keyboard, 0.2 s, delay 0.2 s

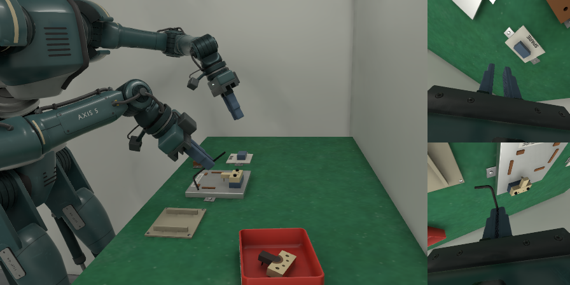R -23 239 832, 66 71 26, -7 -28 96, 3. L 59 192 1140, 41 91 -11, -26 23 94, 18. Base. Camera 336, -1 23 97, 100 4 0

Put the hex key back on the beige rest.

R> a7 f1 s7 k6 q6 x3
